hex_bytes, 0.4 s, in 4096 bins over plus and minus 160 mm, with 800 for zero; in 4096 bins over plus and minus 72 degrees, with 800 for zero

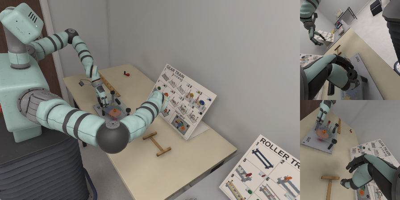R 51 640 725, 0 100 -1, 1 1 100, 28, tips 13 19 104, 20 59 105, 5 59 105. L -234 712 906, -1 100 1, -72 -1 69, 31, tips 12 -18 104, 20 -61 105, 5 -61 105. Base. Camera 807, 4 59 81, 100 -7 0

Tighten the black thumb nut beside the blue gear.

80980D7FB800800800A668008008008008008008008008007F78018018098082EEB298007C980D8008438008007EE801800800800
